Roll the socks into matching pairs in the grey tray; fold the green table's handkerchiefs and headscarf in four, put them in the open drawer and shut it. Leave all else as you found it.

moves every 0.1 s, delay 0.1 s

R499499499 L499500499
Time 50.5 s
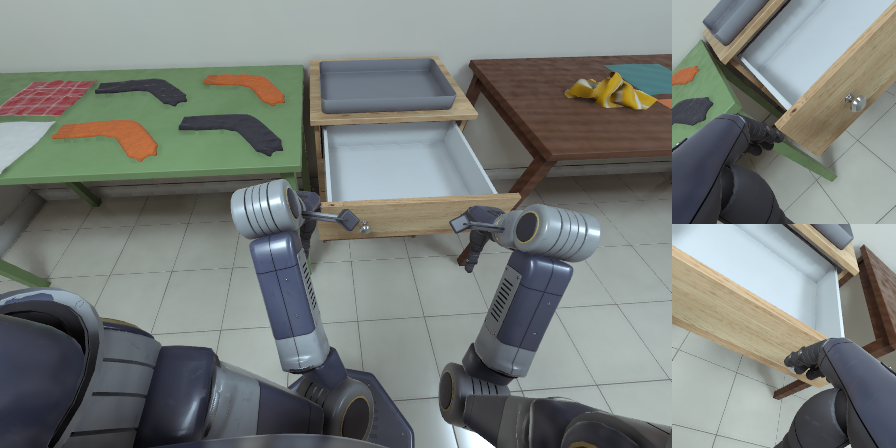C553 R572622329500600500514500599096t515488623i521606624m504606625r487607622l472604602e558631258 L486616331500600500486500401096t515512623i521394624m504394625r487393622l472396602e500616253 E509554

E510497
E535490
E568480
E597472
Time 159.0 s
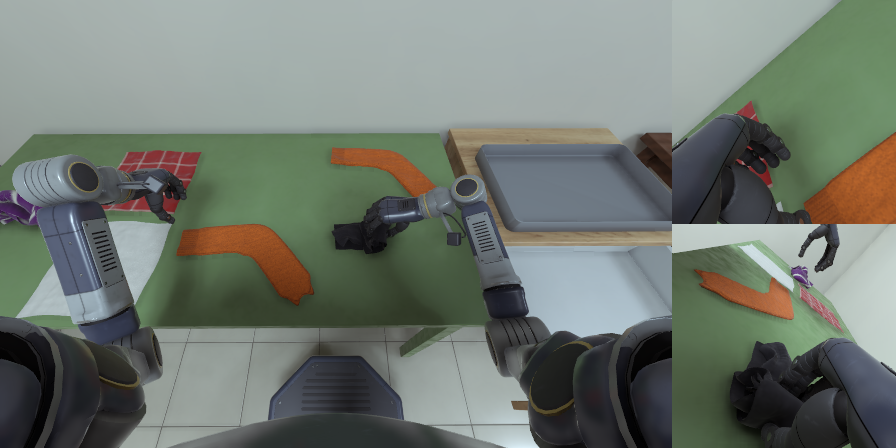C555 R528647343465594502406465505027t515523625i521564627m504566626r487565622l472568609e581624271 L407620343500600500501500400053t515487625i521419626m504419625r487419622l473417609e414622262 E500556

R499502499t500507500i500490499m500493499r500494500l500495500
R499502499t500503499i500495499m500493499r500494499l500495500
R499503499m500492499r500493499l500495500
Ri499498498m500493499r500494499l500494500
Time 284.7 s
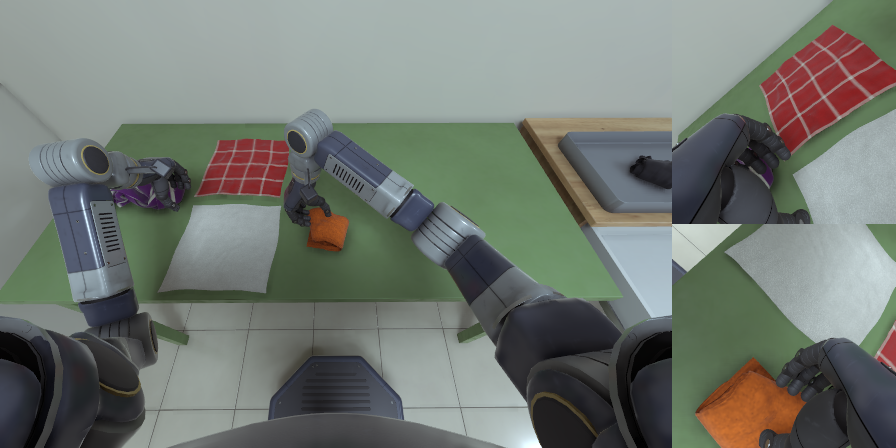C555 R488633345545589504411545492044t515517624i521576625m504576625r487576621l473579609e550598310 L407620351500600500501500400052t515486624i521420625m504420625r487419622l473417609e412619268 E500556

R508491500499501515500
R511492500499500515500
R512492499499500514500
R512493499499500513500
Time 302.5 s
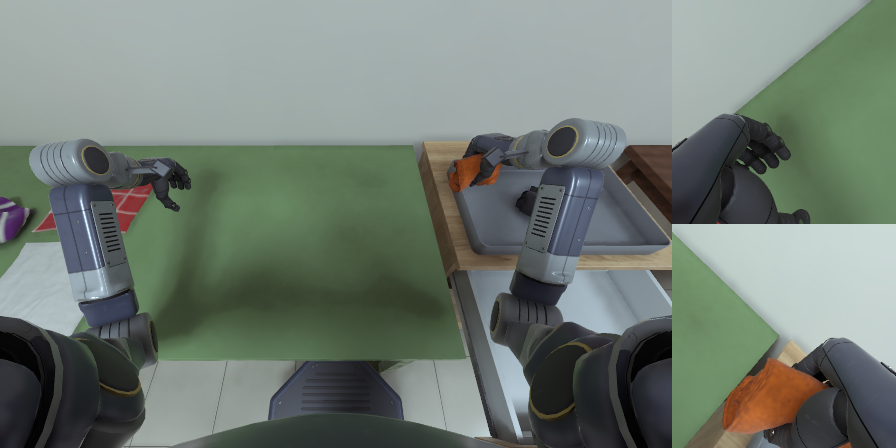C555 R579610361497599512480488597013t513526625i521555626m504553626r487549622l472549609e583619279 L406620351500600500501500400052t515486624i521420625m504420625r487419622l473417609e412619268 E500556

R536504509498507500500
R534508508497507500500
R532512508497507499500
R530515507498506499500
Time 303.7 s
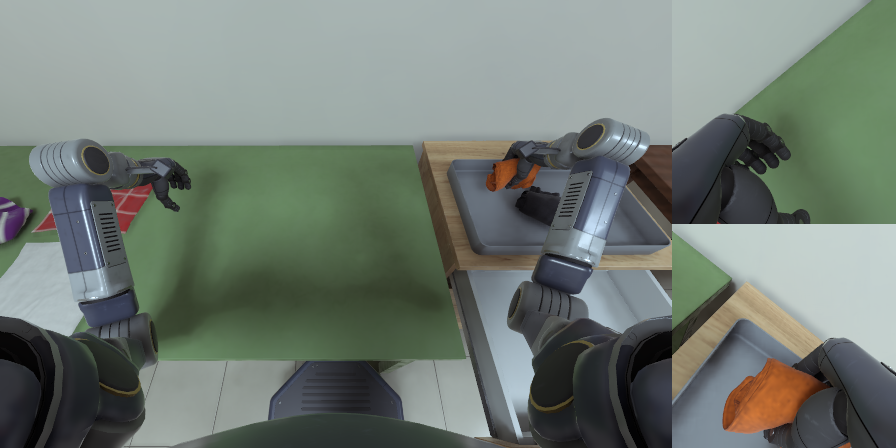C555 R608622370500600504499496600013t513526625i521555626m504553626r487549622l472549609e589614282 L406620351500600500501500400052t515486624i521420625m504420625r487419622l473417609e412619268 E500556

hold
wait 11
R499502503
R498506507500499500500
R498509510499499500500
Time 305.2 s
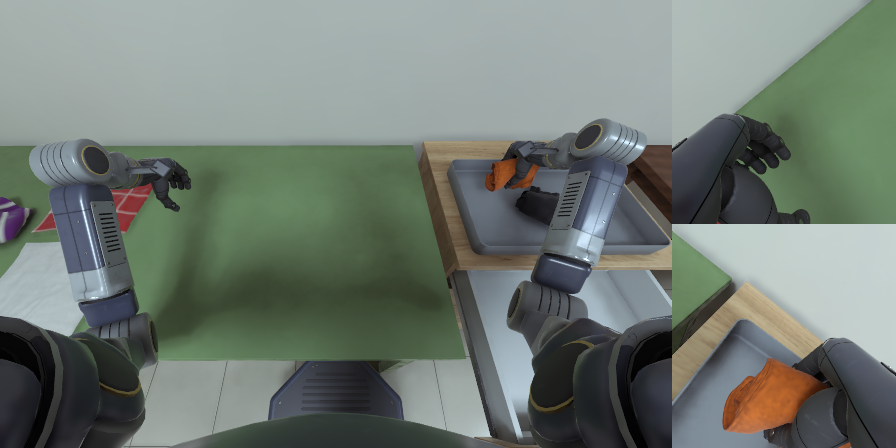C555 R608623371500600504499496600013t513526625i521555626m504553626r487549622l472549609e589614282 L406620351500600500501500400052t515486624i521420625m504420625r487419622l473417609e412619268 E500556

R498510511499499500500
R498511510e502497503
R499513509500499500500
R500514508500499500500
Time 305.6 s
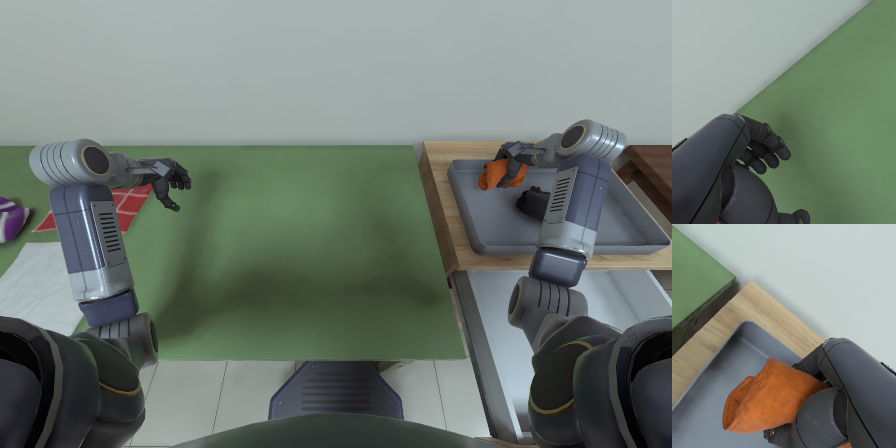C555 R607628376500600502497498600013t513526625i521555626m504553626r487549622l472549609e589613283 L406620351500600500501500400052t515486624i521420625m504420625r487419622l473417609e412619268 E500556

R498515507500499500500
R498515506500499500500
R499516504499499500500
R499515503
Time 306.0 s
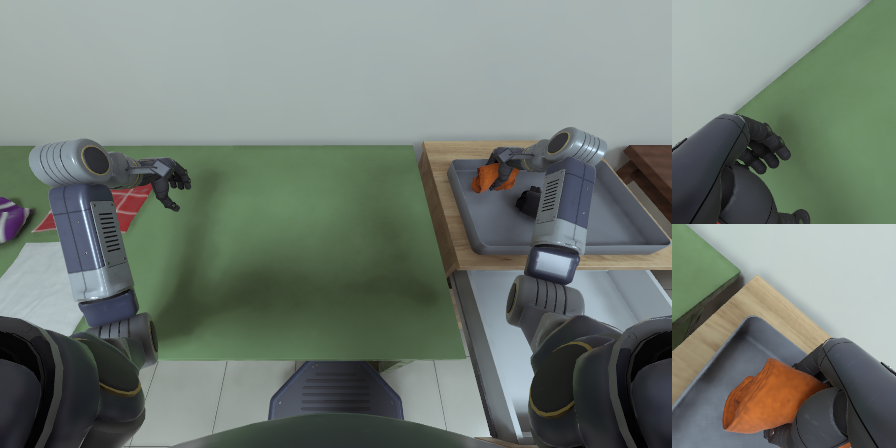C555 R607635379500600501495499600013t513526625i521555626m504553626r487549622l472549609e589613284 L406620351500600500501500400052t515486624i521420625m504420625r487419622l473417609e412619268 E500556

R499514502
R500513501500499500500
R500511500
R500505500
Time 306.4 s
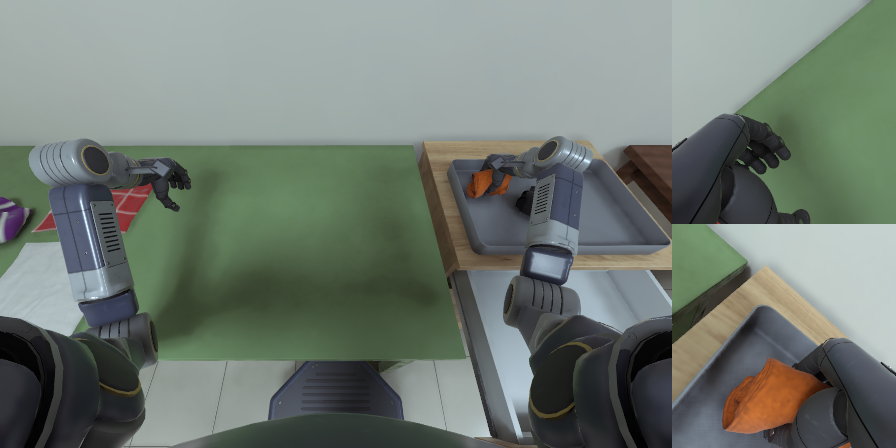C555 R607641380500600500494500600013t513526625i521555626m504553626r487549622l472549609e588613284 L406620351500600500501500400052t515486624i521420625m504420625r487419622l473417609e412619268 E500556

R500501499
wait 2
R500499499499500500500r500499499
Rt501501500i500505501m500506501r499508501l497509502
Rt501490500i500515501m500518501r499523502l498522503
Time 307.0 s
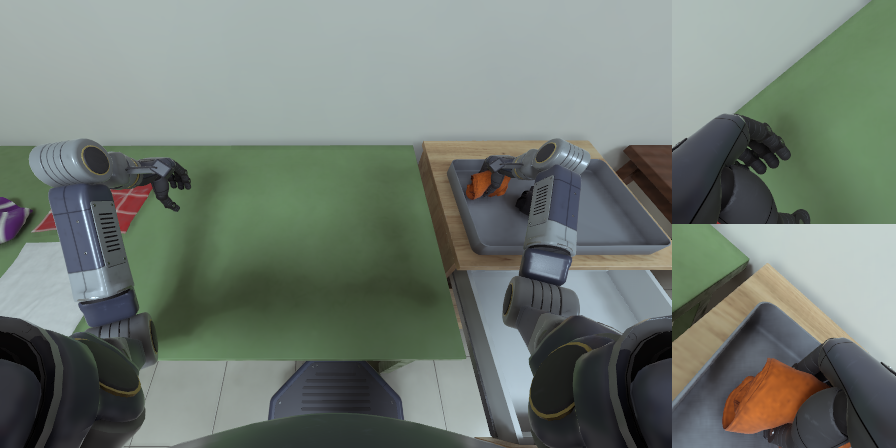C555 R607642380500600500494500600013t514526625i521555626m504553626r487549622l472549609e587613284 L406620351500600500501500400052t515486624i521420625m504420625r487419622l473417609e412619268 E500556

Rt501482499i500529499m500530500r500532501l499531501
Rt501482499i500526498m500522499r500529499l502529498
Rt501488498i500519497m500514498r501516498l503516498
Rt500496499i500507499m500507499r501508498l502510498
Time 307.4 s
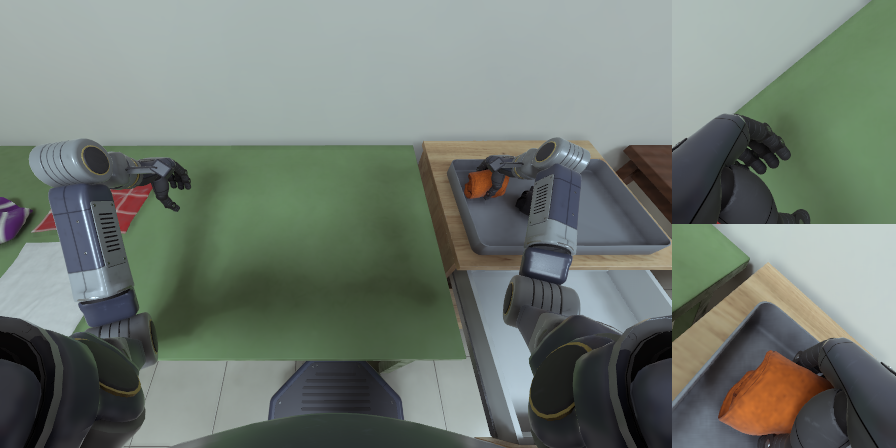C555 R607642380500600500494500600055t515510625i521580626m504579626r487579624l470579611e587613284 L406620351500600500501500400052t515486624i521420625m504420625r487419622l473417609e412619268 E500556

Ri500501500
Rt500501500
hold
hold
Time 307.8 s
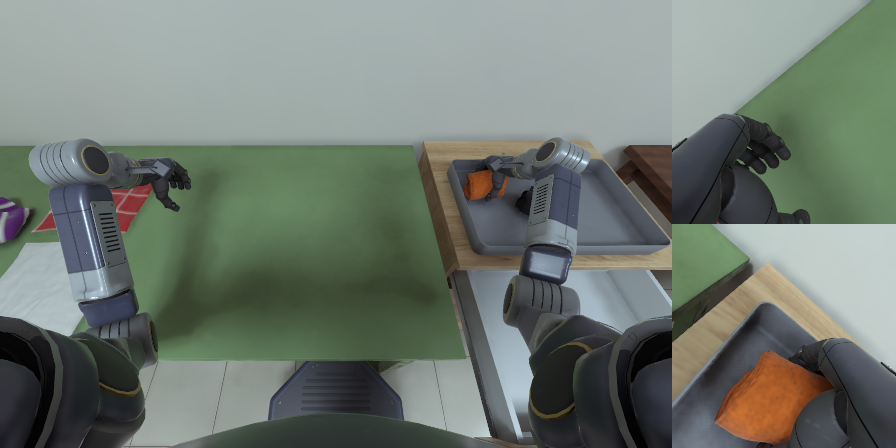C555 R607642380500600500494500600064t515507624i521587625m504586625r487587622l472589609e587613284 L406620351500600500501500400052t515486624i521420625m504420625r487419622l473417609e412619268 E500556

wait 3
R500498499
hold
hold
R500499498
hold
hold
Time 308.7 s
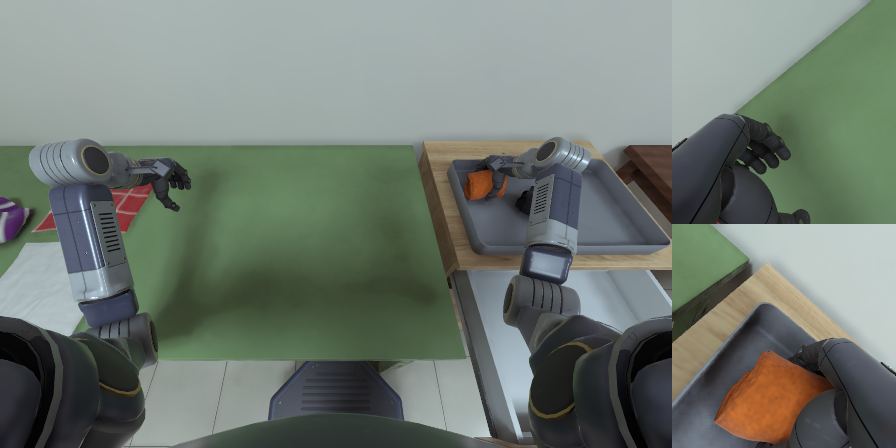C555 R607642380500600500494500600064t515507624i521587625m504586625r487587622l472589609e588613284 L406620351500600500501500400052t515486624i521420625m504420625r487419622l473417609e412619268 E500556

R500499499
hold
hold
R500498499
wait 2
R499498498
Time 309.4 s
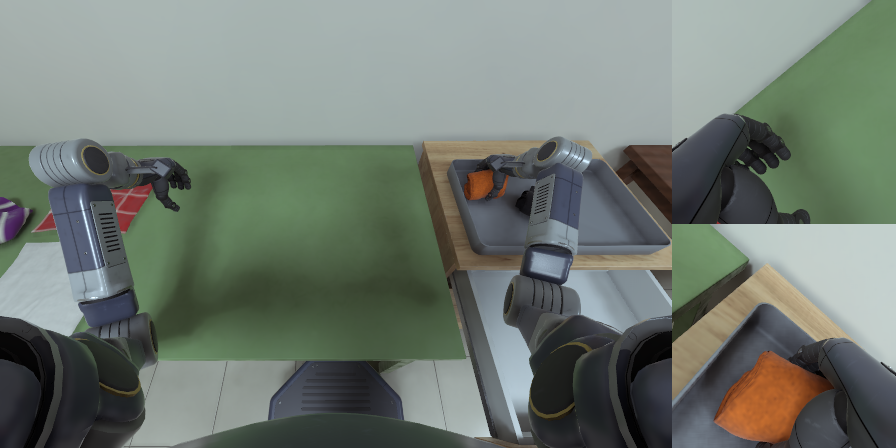C555 R607642380500600500494500600064t515507624i521587625m504586625r487587622l472589609e588613284 L406620351500600500501500400052t515486624i521420625m504420625r487419622l473417609e412619268 E500556

R499493498
R500487499
R501482499
R500480499
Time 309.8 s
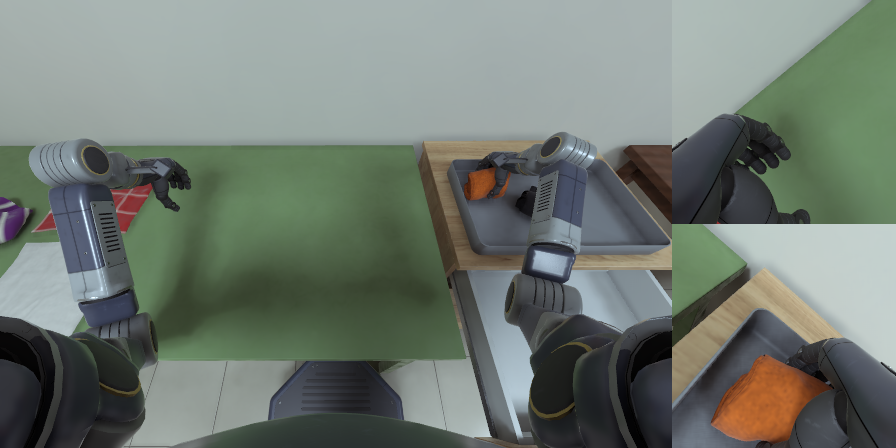C555 R607638380500600500494500600065t515507624i521587625m504586625r487587622l472589609e588612285 L406620351500600500501500400052t515486624i521420625m504420625r487419622l473417609e412619268 E500556

R500479499
R500479499
R501479496500501500500
R502479493500502500500
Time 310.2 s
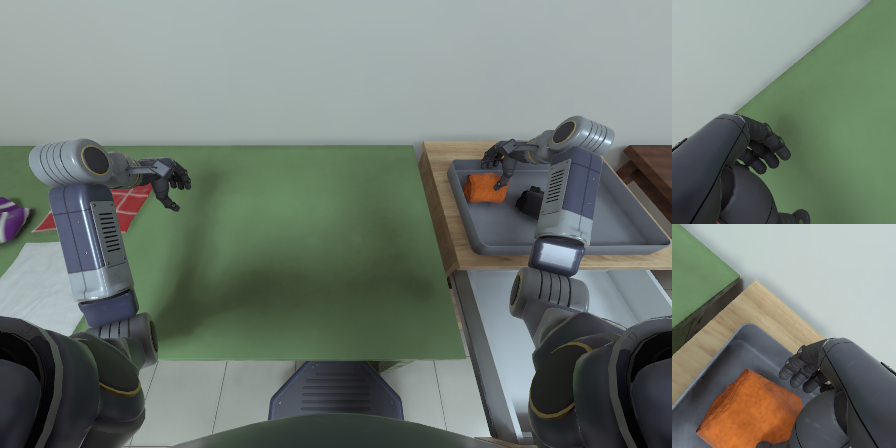C555 R607629380500600500494500600064t515507624i521587625m504586625r487587622l472589609e590610287 L406620351500600500501500400052t515486624i521420625m504420625r487419622l473417609e412619268 E500556

R504480490500502500500
R505481487500502500500
R506483485500502500500
R506485485
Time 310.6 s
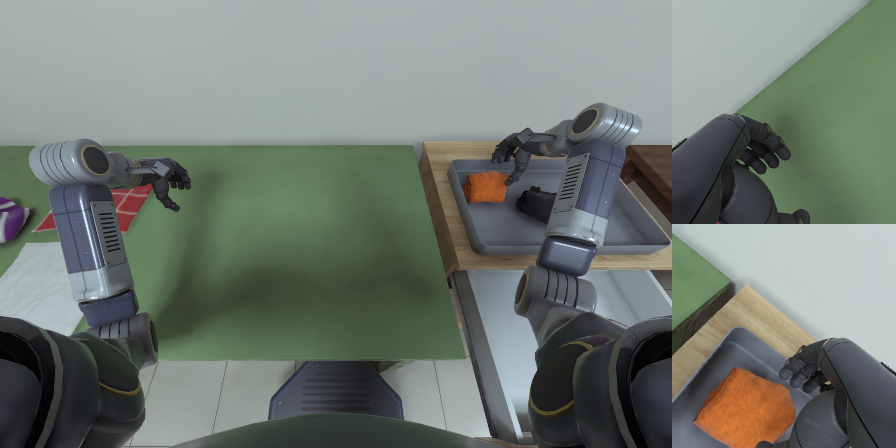C555 R609620375500600500497500600064t515507624i521587625m504586625r487587622l472589609e591609287 L406620351500600500501500400052t515486624i521420625m504420625r487419622l473417609e412619268 E500556

R506488486500501500500
R505490488500501500500
R503494492
hold
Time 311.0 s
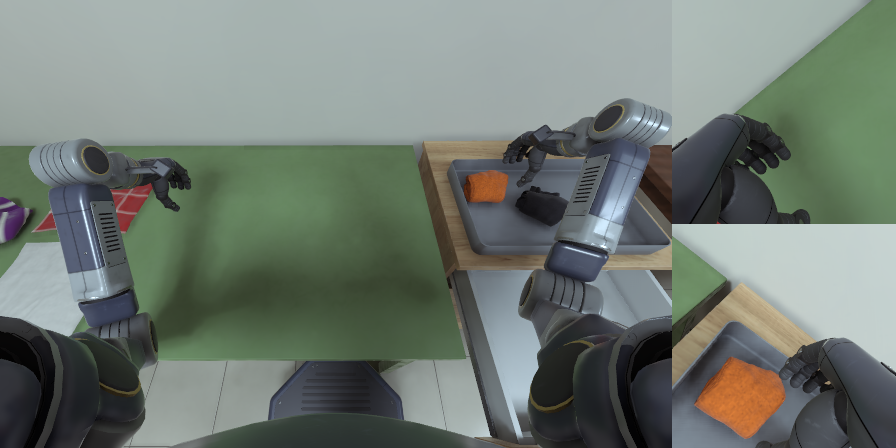C555 R611616370500600500499500600064t515507624i521587625m504586625r487587622l472589609e593609285 L406620351500600500501500400052t515486624i521420625m504420625r487419622l473417609e412619268 E500556

hold
hold
hold
R486498494500499500500t500506500i500495500m500495500r500495500l500495500 L508496498500502500500
R472498487500497500500 L517492497500504500500
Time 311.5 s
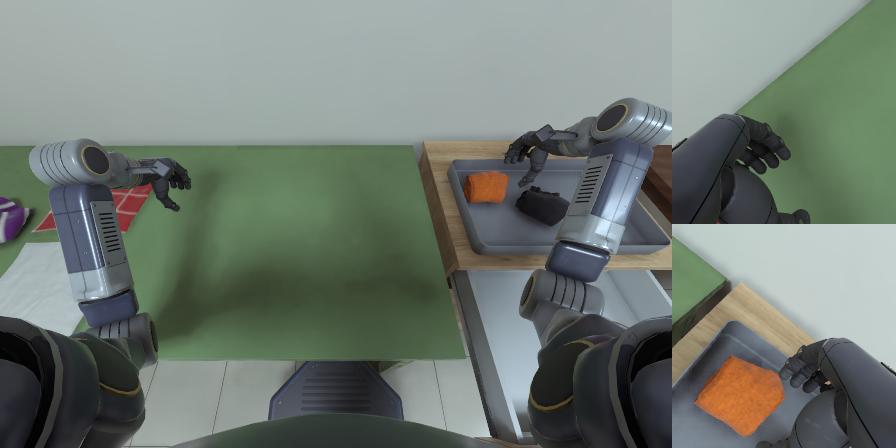C555 R611615369500600500499500600064t515507624i521586625m504586625r487587622l472589609e593609285 L407620351500600500501500400052t515486624i521420625m504420625r487419622l473417609e412619268 E500556

R464498483500495500500i500495500m500495500r500495500l500496500 L522490497500505500500
R459497481500494500500t500504500i500498500m500499500r500497500l500498500e490512491 L525489497500506500500
R455497480500493500500t500511500i500495500m500498500e490512491 L528488497500506500500
R454497479500493500500t500503500i500498500 L529487496500506500500
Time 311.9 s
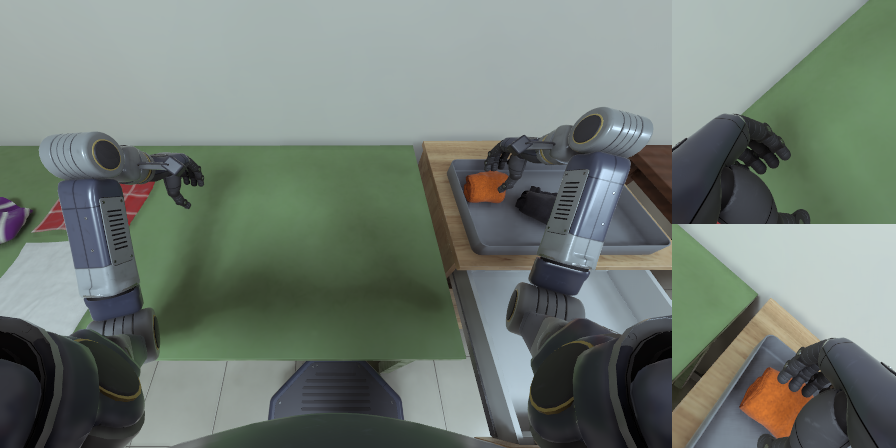C555 R594614362501600500491500600052t515514624i521581625m504581625r488581622l472583609e589614281 L417616351500600500492500400052t515486624i521420625m504420625r487419622l473417609e412619270 E500556

R455497480500494501500t500498500i500501500m500499500 L528488496501506500500
R458497481499494501500i500502500 L526489497500506500500
R463497482499495500500 L523489497500505500500
R470498486500496500500 L519491497500505500500
